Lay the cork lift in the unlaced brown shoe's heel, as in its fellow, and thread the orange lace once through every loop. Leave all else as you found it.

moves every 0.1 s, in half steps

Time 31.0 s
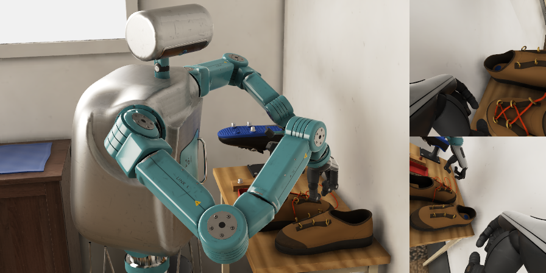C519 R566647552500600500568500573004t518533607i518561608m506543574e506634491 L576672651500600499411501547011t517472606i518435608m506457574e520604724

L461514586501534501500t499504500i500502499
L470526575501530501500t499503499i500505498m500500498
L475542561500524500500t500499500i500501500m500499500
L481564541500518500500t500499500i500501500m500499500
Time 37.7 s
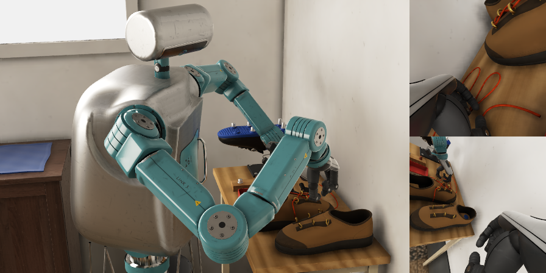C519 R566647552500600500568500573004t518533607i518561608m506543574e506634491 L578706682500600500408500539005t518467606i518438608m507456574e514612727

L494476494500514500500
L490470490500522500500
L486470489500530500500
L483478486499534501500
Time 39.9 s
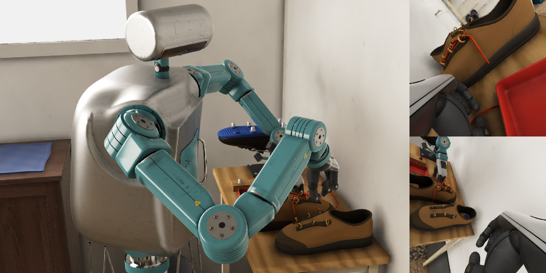C519 R566647552500600500568500573004t518533607i518561608m506543574e506635491 L569707672500600499458501591002t518465606i518441607m507456574e518611725

Lt500496500i500504500
Li500505501
hold
Lt500499500i500504501
Lt500498500i501504500
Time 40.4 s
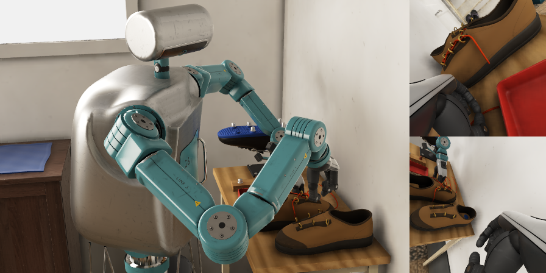C519 R566647552500600500568500573004t518533607i518561608m506543574e506635491 L569707671500600499458501591000t518462606i519446608m507456574e518612725

Lt500497500
Lt500496500i500504500
hold
Lt500499500i500501500
Lt500498498i500502499
Lt501496497i501504498m500500497
R503502503500498500500 L497506503t501494497i501506498
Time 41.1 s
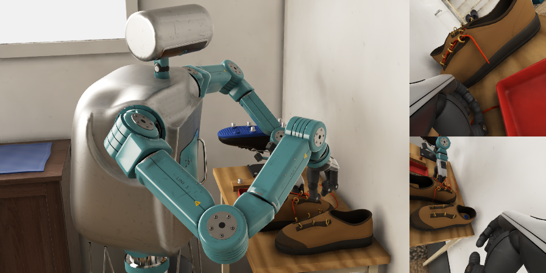C519 R566647552500600500568500573004t518533607i518561608m506543574e506635491 L569708672500600499458501591000t518461606i519448607m507456573e518612725

R504504507499494499500 L496504504m500500497
R510508513496488499500 L497496503i501505498m500500497
R515514519493482496500 L499484501m500500497
R520518526492476494500 L501464496499498499500i501505497m500500497
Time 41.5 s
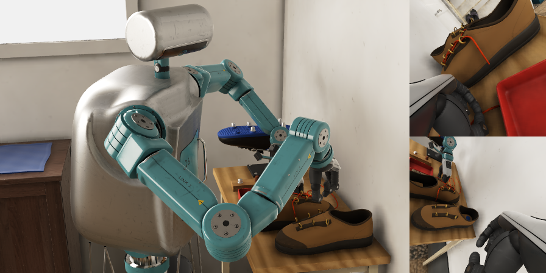C519 R568648555502600497562501579004t518533607i518561608m506543574e508635493 L569706672500600500458500591000t518461607i520449608m507456569e517611725

R524522530489472494500 L503442492m500500497
R527524533487468493500 L504422487496498499500m500500497
R527526533487468493500 L507406482493498499500m500500497
R527526533489468491500 L509404475492496497500m500500497
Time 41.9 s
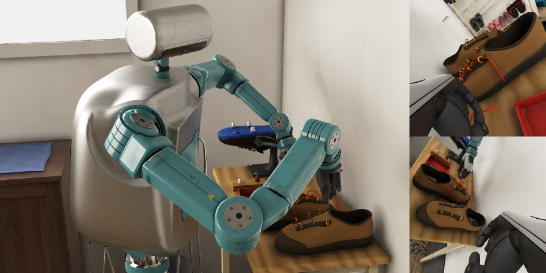C519 R573653561508599490543506590004t518533607i518561608m506543574e514634500 L570691669502600497457504590000t518460607i519449608m507456565e511607728

R527526533489468491500 L512412466490494496500
R527526533489466491500 L517430452486494494500m500499498
R527526533487466493500 L525452434482492493500
R527526533487468493500 L529474418476488490500
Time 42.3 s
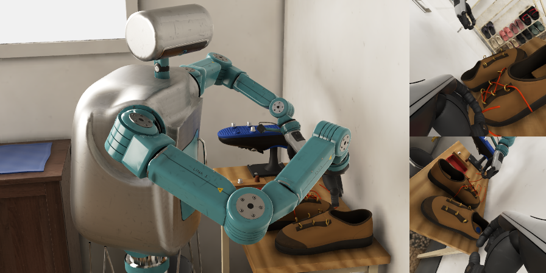C519 R579659567516597484521512597004t518533607i518561608m506543574e519633508 L573676659506599488453514587000t518460607i519449608m507455563e510605729

R527524533489468491500 L535492407473486487500e553502479
R524522530490472493500 L532500413475486488500e554506475
R520518523493478496500 L525500431482490490500e547504476
R514514517493482496500 L516504445485492493500e531516480
